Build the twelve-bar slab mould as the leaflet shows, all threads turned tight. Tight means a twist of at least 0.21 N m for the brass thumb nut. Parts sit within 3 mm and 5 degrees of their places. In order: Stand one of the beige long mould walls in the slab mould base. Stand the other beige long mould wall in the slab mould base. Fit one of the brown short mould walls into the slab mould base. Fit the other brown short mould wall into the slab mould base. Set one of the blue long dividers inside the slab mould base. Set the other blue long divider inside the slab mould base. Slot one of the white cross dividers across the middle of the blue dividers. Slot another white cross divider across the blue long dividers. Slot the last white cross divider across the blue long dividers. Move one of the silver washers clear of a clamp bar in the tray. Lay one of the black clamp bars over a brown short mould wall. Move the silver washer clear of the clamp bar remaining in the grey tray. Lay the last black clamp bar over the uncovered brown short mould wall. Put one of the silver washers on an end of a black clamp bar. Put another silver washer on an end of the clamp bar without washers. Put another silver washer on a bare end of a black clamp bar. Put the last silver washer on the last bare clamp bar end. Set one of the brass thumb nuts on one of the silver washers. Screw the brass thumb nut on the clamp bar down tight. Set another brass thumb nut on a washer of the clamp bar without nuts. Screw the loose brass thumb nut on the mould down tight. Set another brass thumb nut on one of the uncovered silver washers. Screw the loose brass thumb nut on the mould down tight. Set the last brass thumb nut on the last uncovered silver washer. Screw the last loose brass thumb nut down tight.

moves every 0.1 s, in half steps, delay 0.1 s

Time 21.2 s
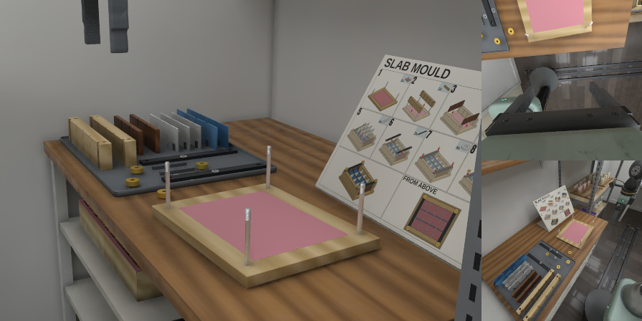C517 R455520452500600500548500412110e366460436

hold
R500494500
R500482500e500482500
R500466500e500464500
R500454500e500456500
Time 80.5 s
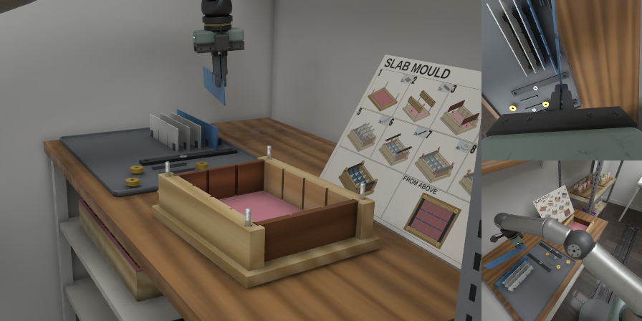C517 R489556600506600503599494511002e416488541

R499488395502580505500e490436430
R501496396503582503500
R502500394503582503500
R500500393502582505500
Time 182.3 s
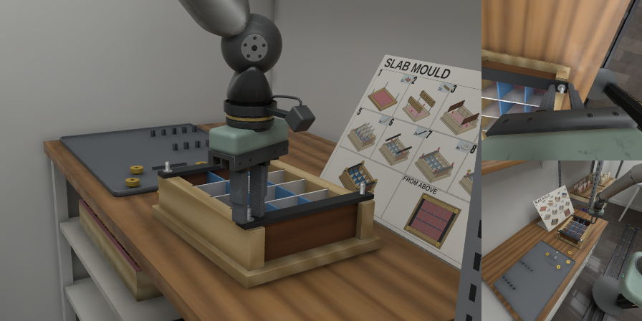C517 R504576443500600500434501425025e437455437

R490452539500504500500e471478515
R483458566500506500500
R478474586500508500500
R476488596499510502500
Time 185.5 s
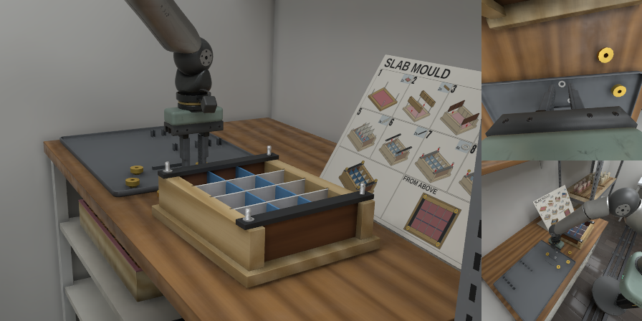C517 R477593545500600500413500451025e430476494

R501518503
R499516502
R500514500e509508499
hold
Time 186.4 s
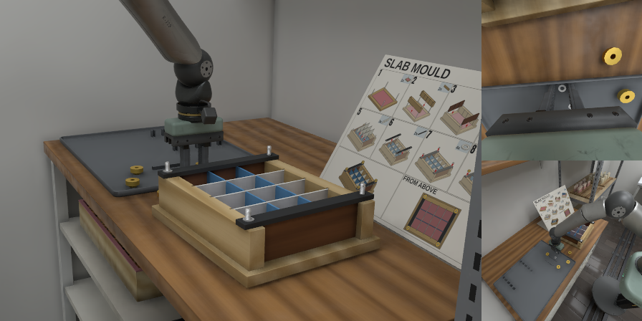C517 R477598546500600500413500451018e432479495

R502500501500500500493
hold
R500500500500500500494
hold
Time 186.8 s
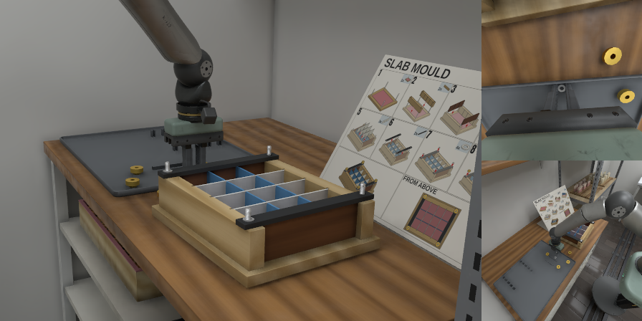C517 R477598546500600500413500451014e432479495

hold
R500500500500500500504
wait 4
R500484500
R500462500
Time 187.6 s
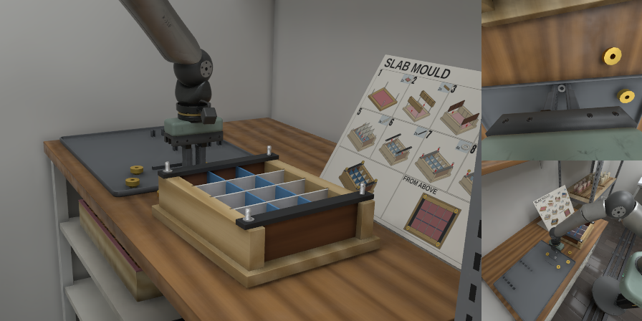C517 R477597546500600500413500451014e431478494

R501434496
R507416494
R517408483500498500500
R528412472500494500500
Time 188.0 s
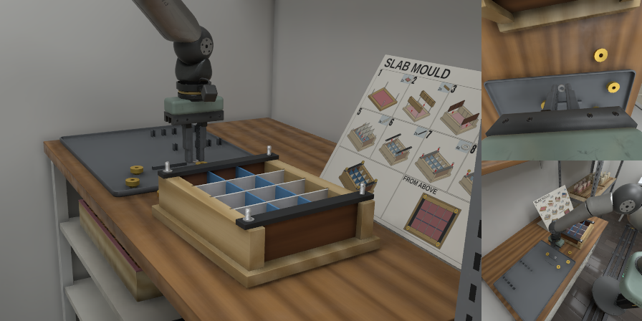C517 R478582545500600500413500451014e428469489

R542426456499490502500
R557442440499488502500
R568464429500486500500
R572480423500484500500
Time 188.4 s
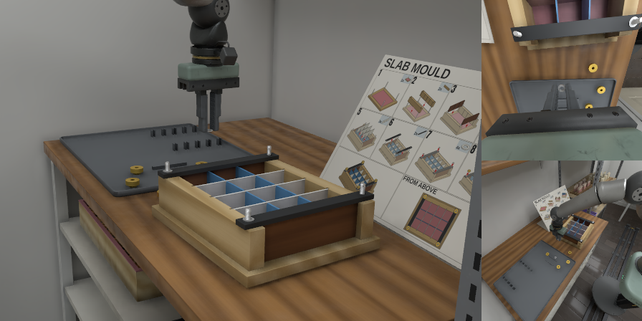C517 R487568536500600500416500446014e429464482

R573494421500484500500
R575500421500484500500e540512455
R575502421498484499500e542516456
R576500420499484497500
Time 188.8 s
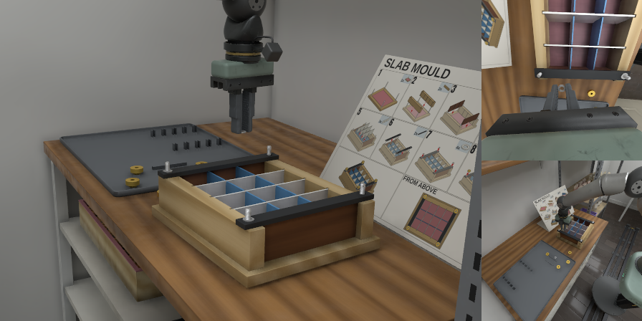C517 R505565516500600500425500434014e439466470

R575500421501484498500
R575500421500484500500
R575502421500484500500
R575500421500484500500
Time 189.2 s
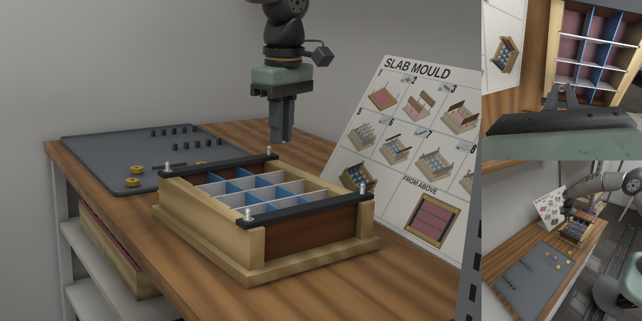C517 R522565499500600500433500425014e448472461

R573500421500486500500
R572504425500486500500
R564508432498486499500
R554512443499488497500
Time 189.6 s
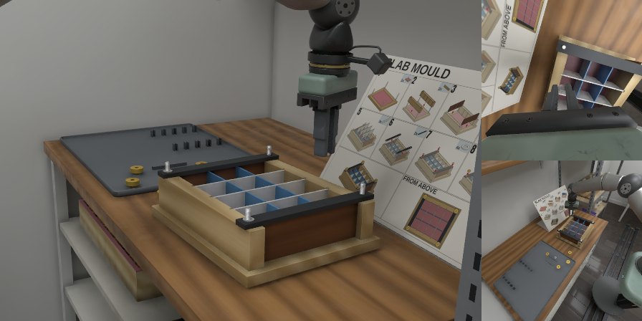C517 R538565481500600500443500418014e457482454

R540516457501492498500
R529518468500494500500
R520518482500496500500
R509514493
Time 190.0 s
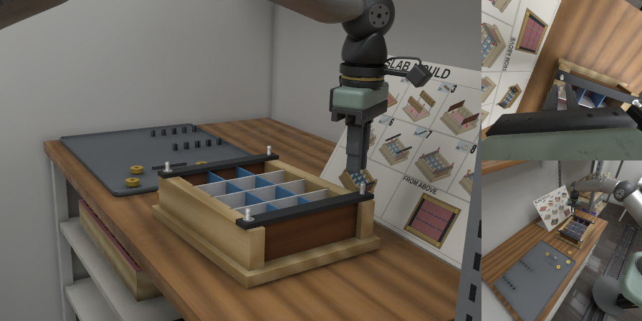C517 R547569473500600500448500415014e462490451

hold
R501502498
hold
hold
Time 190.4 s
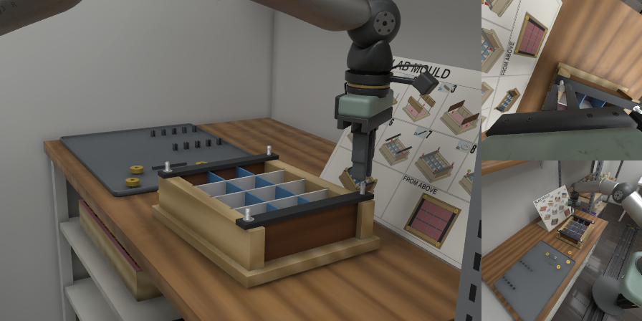C517 R547570472500600500448500415014e462490451

hold
R502504501
R504508500
R504510500
R503508499
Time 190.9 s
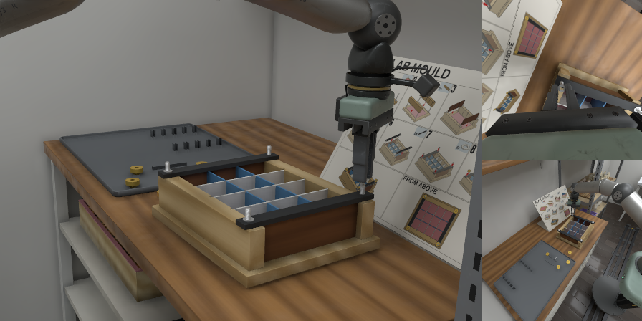C517 R548572472500600500448500415014e463492451

R500508500
R500510500
R500512500
R500516500
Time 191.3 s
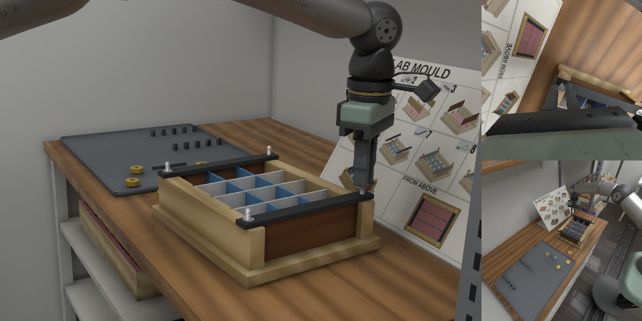C517 R548574472500600500448500415014e463493451

R500514500
R500512500
hold
hold
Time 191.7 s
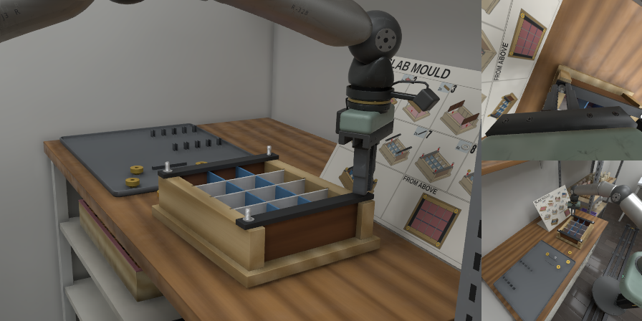C517 R548576472500600500448500415014e463494451

hold
R500500500500498500511
hold
hold
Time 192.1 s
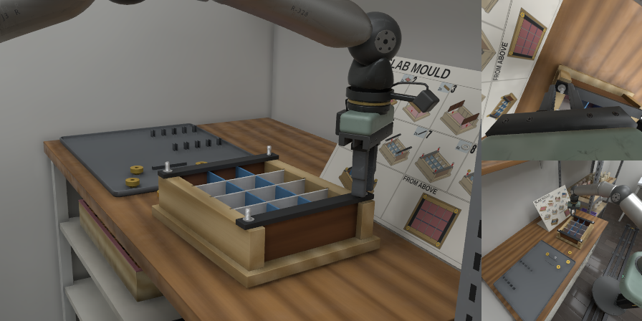C517 R548576472500600500449500414025e463494451

hold
R500490500
R500474500
R489460513500504500500
R468452535500506500500
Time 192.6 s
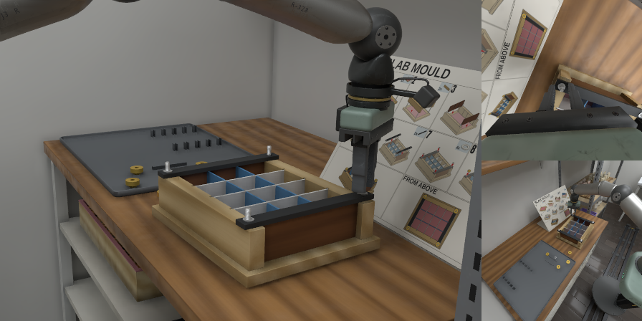C517 R548573472500600500448500414025e462491451

R445458554500510500500
R431474570500512500500
R426490577499514502500e459446529
R425496579499514502500
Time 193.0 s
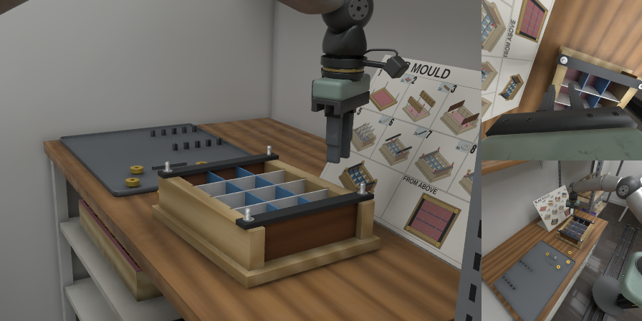C517 R535565485501600500442501419025e453477457

R424500576500514500500
R423500578500514500500
R423500580500514500500
R425500579500514500500
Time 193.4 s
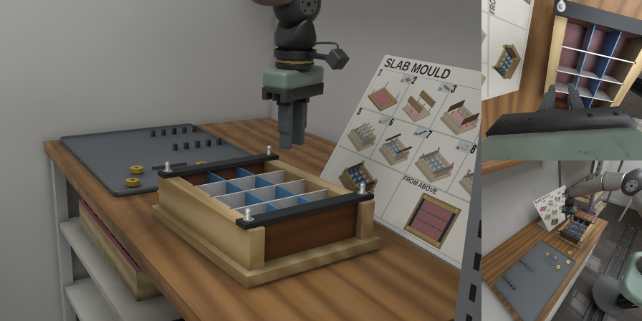C517 R518565502501600500433500426025e443468465

R423500578499514502500
R423500578499516502500
R425500579500516500500
R425498579502514501500
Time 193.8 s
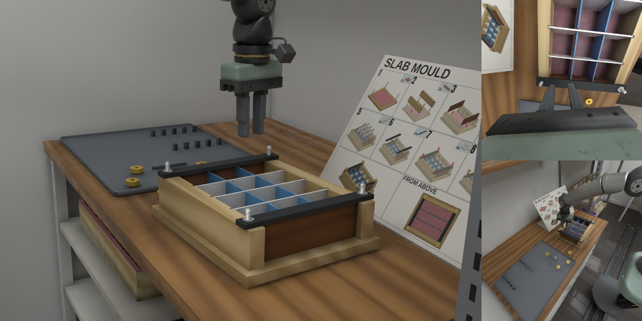C517 R501565520500600499425500434025e434464474

R423500578502514501500
R423502578500514500500e466494534
R425508579500512500500
R428520575500512500500
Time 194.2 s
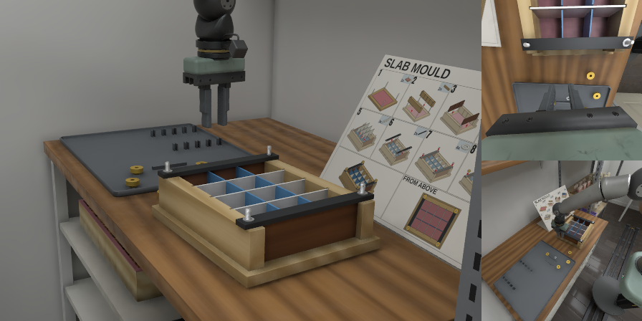C517 R484565537500600500418500443025e427463483

R436536568500512500500
R445554554500510500500
R462566539500508500500
R475570527
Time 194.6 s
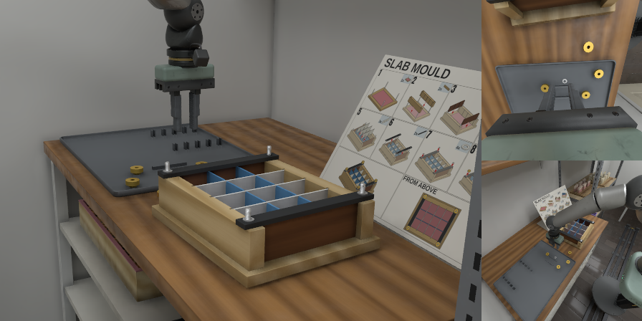C517 R470575551500600500414500450025e423468492

R485566516502502501500
R493556506502502501500
R497540501
R499526502
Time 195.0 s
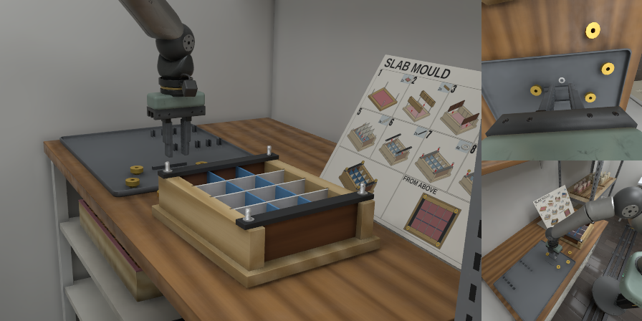C517 R467589553500600500412500452025e424474497

R499514502
hold
hold
hold
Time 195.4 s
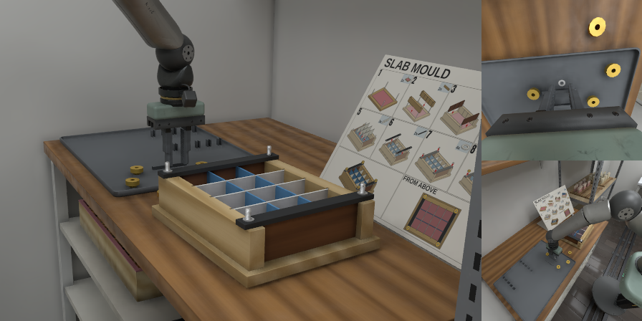C517 R467591554500600500413500452025e425475498

R500512500
R500524500
R502526501
R502520501
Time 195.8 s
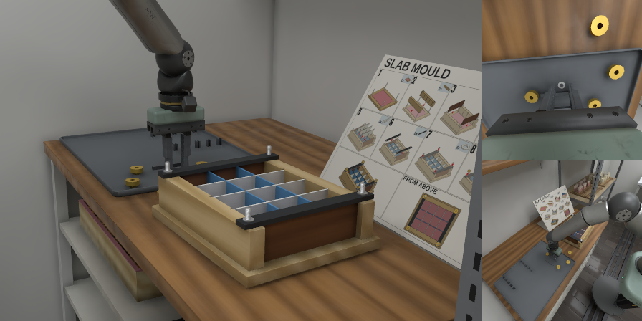C517 R467595554500600500413500451025e426478499

R500514500
R500512500
hold
R500502500
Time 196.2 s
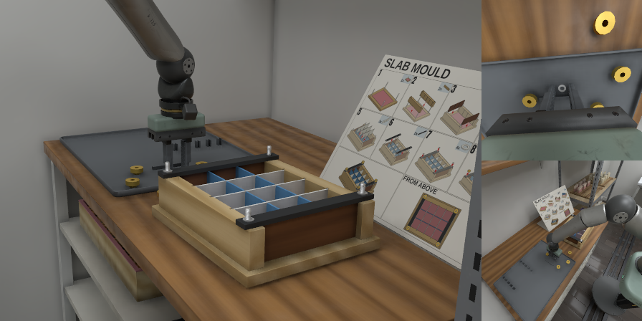C517 R467598554500600500413500451025e426479500

R500502500500500500493
hold
R500502500500500500493
hold
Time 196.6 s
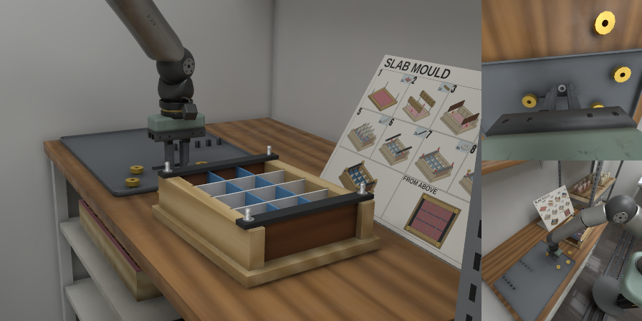C517 R467598554500600500413500451015e426479500

R500502500500500500494
hold
hold
R500502500500500500504
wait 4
R500486500
R500468500
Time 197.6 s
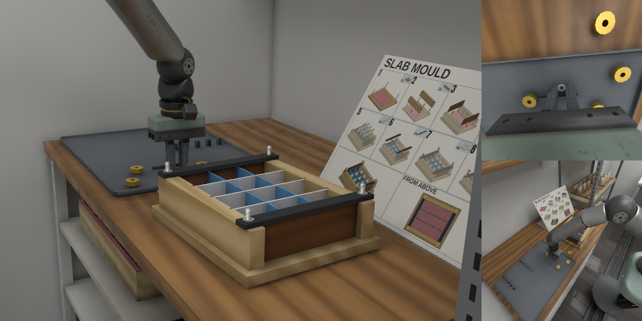C517 R467597554500600500413500451014e426479499

R501442498500498500500e493468478
R505424498500494500500e492460471
R514414490500488500500e493458467
R523416485500478500500
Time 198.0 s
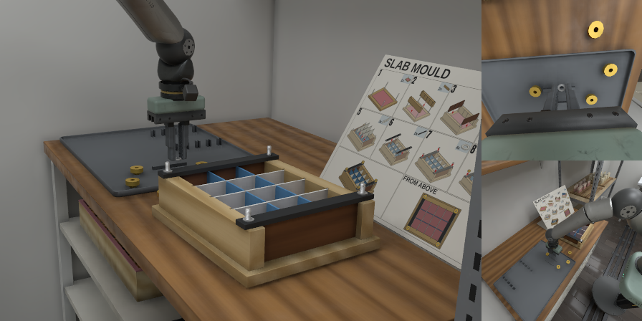C517 R468586553500600500414500450014e424473495

R540424474500462500500
R556436466499446502500
R568454457499434502500
R576472452500424500500
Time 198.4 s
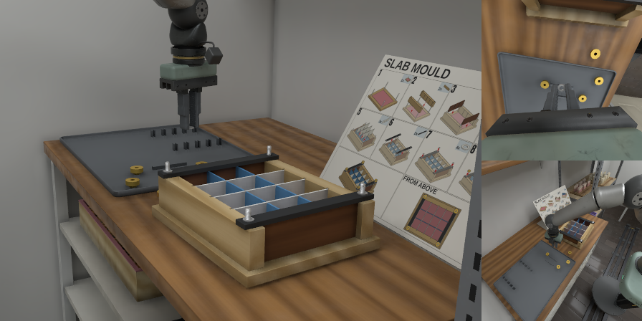C517 R478568547500600500436500423014e429466484

R581488450500420500500
R582498448498420499500
R579502451498422499500
R573506453500426500500
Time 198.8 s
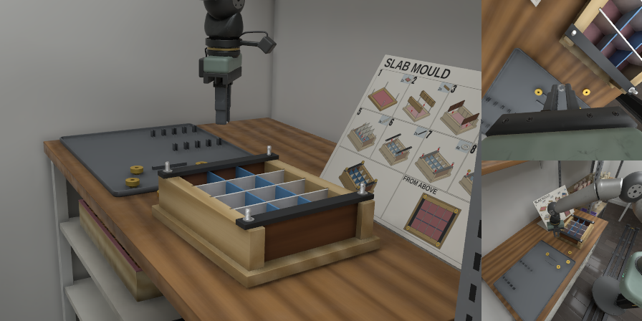C517 R496565536500600500492500400014e440471476

R568510457500434500500
R557512464501444498500
R542514475501458498500
R531518482500470500500
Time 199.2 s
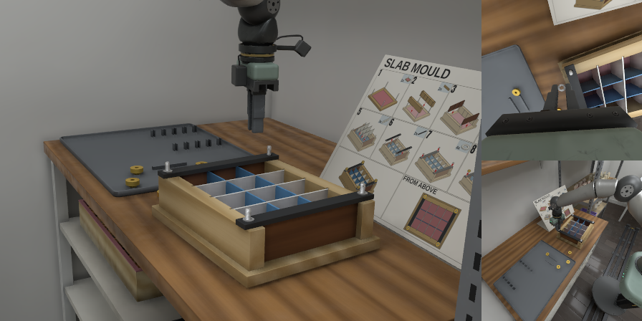C517 R510567527500600500538500407014e448477470

R517518489500482500500
R507514494
R503506499500498500500
hold
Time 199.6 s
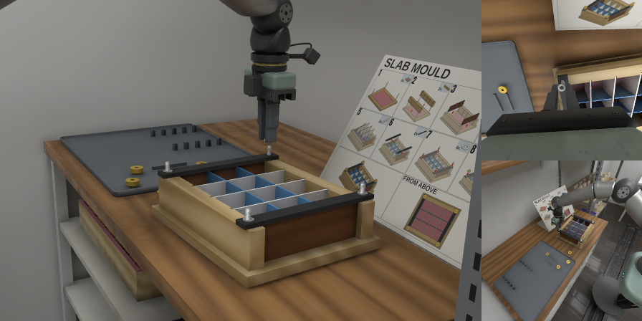C517 R513570525500600500548500412014e450479469

hold
hold
hold
R501504498
R501508496
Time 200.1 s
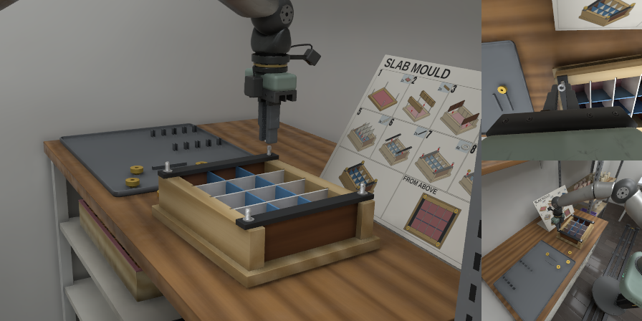C517 R514571525500600500548500412014e450479470

R501510496
R501508498
R500508500e507506494
R500510500
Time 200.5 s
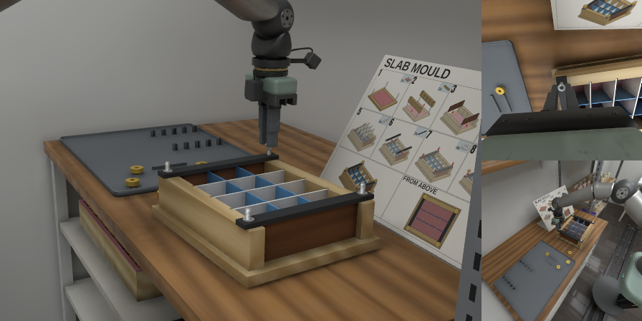C517 R514572524500600500548500412014e451480469

R500512500
R500514500
R500514500
R500512500
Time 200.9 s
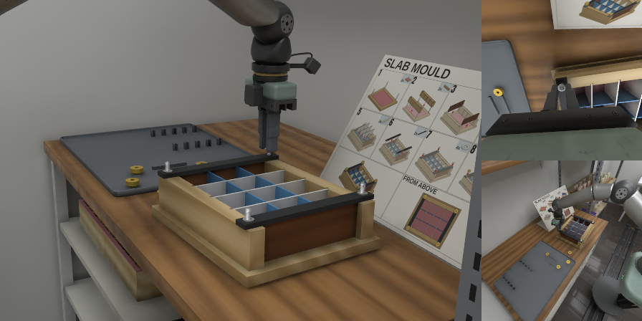C517 R514575524500600500548500412014e452482469

hold
hold
hold
R500500500500500500511
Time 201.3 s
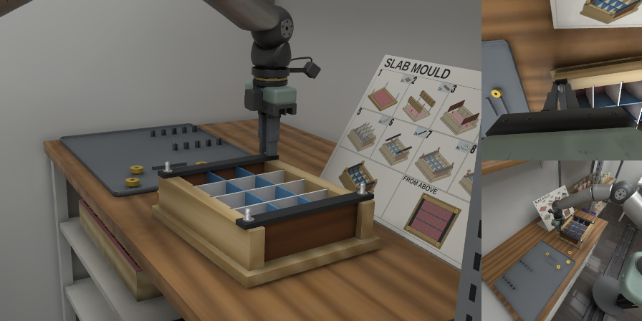C517 R514576525500600500548500412014e452482469

hold
hold
hold
R500492500
R500476500
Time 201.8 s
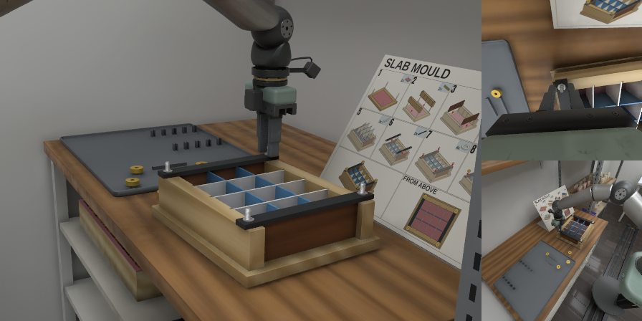C517 R514576525500600500548500412025e452482469

R485462499500488500511
R460454498500468500500
R432458498500448500500
R413472499500430500500
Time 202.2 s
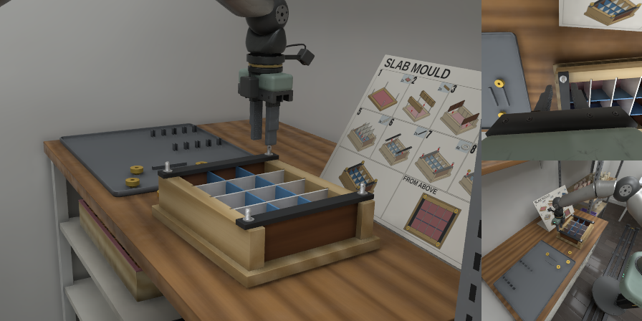C517 R508568524500600500562500422036e447472465

R400488498500420500500
R396498497500418500500
R399508496500420500500
R403522497499422502500
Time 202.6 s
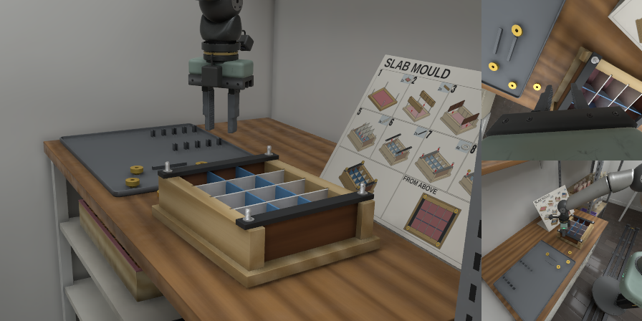C517 R486566523501600500596499471036e439461459

R415538498499430502500e496492488
R432554500500444500500e508506497
R451562499500460500500
R468564501499476502500
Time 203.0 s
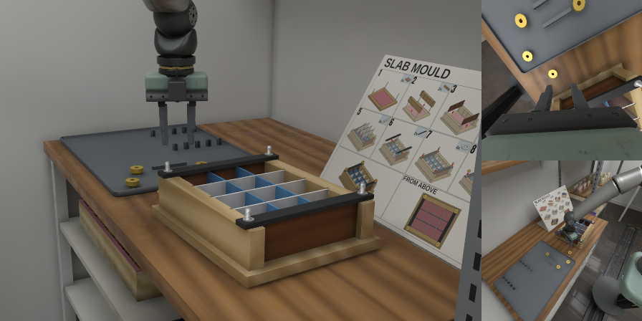C517 R468575523501600501598499520036e439461458

R481560499499486502500
R492552499
R496536500500498500500
R498522499
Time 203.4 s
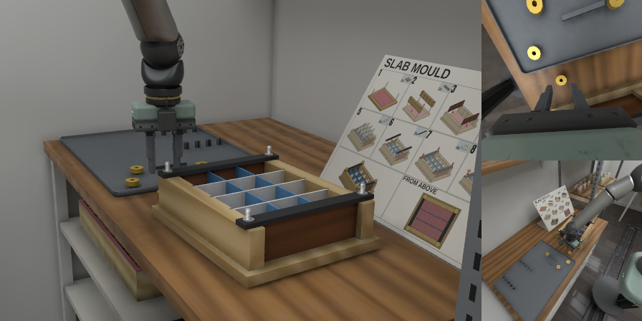C517 R465588523500600500596500529036e443466462

R500512500
hold
hold
hold
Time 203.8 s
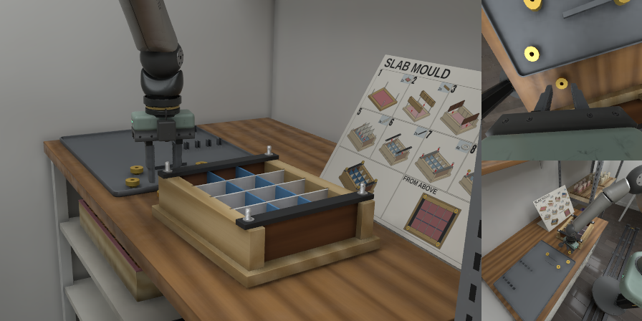C517 R464590523500600500595500530036e443467463

R500512500
R501524498
R501530498
R500528500
